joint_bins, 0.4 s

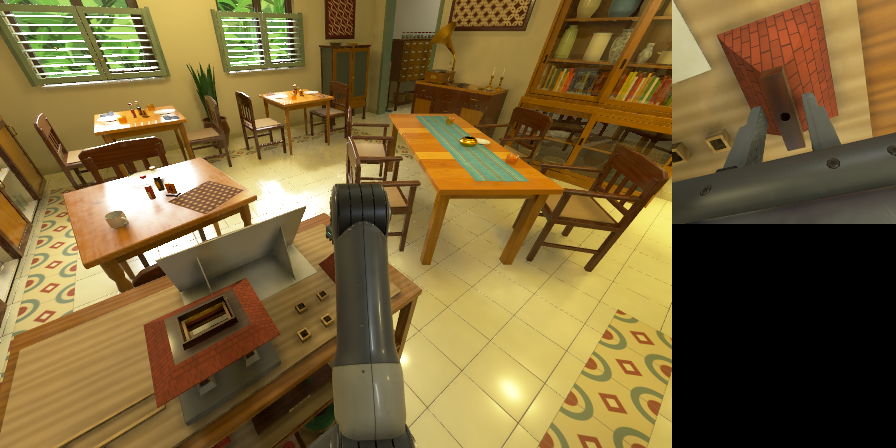R joints 34 55 55 0 71 -31, 546 -325 101, -1 0 -100, -5 -100 0, 36. Torso joints 498. Base. Camera 12 100 719, 65 -48 -59, -59 -80 0

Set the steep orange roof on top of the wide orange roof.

128 127 130 128 126 128 1 128 128 128 128
